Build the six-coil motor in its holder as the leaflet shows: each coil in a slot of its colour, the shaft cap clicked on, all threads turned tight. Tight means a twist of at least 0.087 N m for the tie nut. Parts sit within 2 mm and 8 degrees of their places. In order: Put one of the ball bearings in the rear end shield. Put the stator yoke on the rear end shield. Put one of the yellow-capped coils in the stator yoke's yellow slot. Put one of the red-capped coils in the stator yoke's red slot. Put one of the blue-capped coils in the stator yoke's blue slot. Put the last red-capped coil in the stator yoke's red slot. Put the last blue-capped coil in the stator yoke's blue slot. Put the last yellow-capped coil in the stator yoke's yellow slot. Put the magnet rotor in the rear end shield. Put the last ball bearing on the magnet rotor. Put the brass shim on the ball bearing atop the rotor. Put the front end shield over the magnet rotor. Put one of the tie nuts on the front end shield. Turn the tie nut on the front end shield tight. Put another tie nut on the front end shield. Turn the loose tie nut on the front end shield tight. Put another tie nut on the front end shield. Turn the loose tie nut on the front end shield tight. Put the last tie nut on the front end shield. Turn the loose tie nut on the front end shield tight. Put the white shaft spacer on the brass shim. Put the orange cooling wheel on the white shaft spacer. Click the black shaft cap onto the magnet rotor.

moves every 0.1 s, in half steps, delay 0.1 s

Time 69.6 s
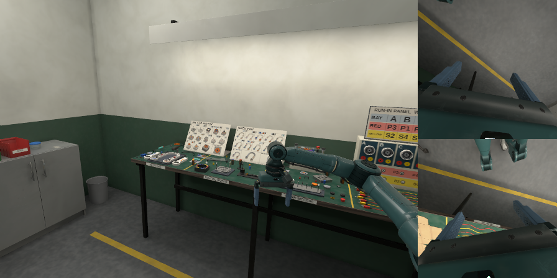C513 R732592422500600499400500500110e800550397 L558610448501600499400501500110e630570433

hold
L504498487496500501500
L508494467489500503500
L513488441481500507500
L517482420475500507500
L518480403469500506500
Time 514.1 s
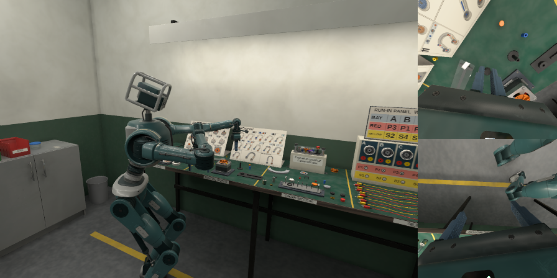C513 R485621562501600499403502523100e492577489 L552622674500600500502500400015e478579673

hold
hold
L488498484500512500500
L477494466500526500500
L471490458500534500500
L469490456500536500500
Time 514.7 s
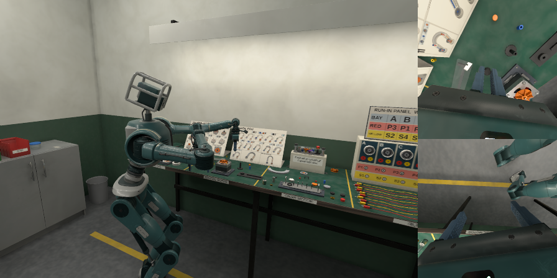C513 R485621562501600499403502523100e492577489 L549621669500600500490500401015e476580675

L465492454500536500500
L465492454500536500500
L465490454499536502500
L467490455501536502500
L467490455502536501500e490490512
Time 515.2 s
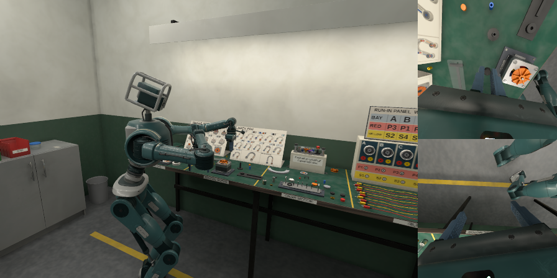C513 R485621562501600499403502523100e492577489 L540618658500600500458500409015e472582680

L467492455500536500500e490484514
L467490455500536500500e493484510
L468490453500536500500e496484507
L468490453500536500500e496488505
L467490455500534500500e496486505
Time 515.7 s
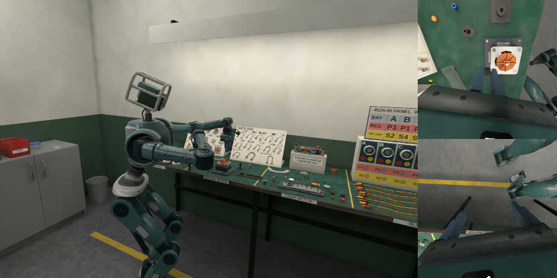C513 R485621562501600499403502523100e492577489 L532616646501600500431501428015e470579683

L467494457499536502500e502482501
L472498460499534502500e502488499
L483512474500522500500
L493526488
L499522498
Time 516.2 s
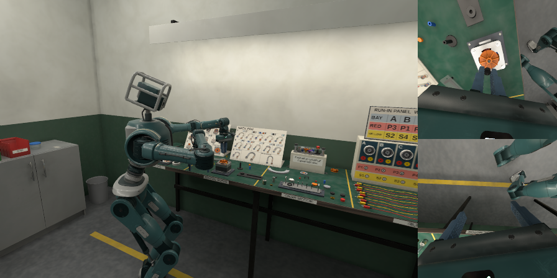C513 R485621562501600499403502523100e492576489 L525616636500600500414500449015e470577684

hold
hold
hold
L500500500
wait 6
L501512496
L502526494
L502536494499500502500
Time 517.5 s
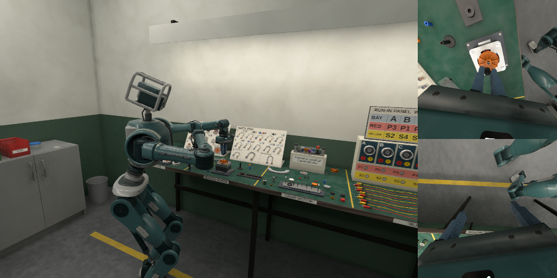C513 R485621562501600499403502523100e492577489 L525619636500600500414500448015e469578684

L501534496
L501526498
L501518498
L500512500
L500508500
